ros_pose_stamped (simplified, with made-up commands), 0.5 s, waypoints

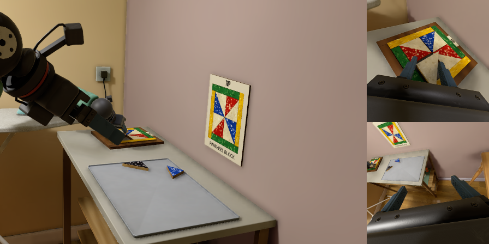R 466 -568 372, 74 32 -60, 31 -94 -12, 110. L 830 463 60, 53 61 -59, 75 -66 0, 52. Base. Camera 311 -1188 540, 44 87 -24, 90 -44 7
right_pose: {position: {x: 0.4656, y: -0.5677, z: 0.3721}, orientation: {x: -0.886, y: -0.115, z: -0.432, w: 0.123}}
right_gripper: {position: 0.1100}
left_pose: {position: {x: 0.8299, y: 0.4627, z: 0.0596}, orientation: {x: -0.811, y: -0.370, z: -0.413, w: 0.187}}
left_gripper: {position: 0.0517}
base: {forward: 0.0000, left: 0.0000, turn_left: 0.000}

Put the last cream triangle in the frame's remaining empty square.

right_pose: {position: {x: 0.4657, y: -0.5679, z: 0.3720}, orientation: {x: -0.886, y: -0.115, z: -0.432, w: 0.122}}
left_pose: {position: {x: 0.8279, y: 0.4785, z: 0.0496}, orientation: {x: -0.809, y: -0.373, z: -0.412, w: 0.190}}
left_gripper: {position: 0.0419}
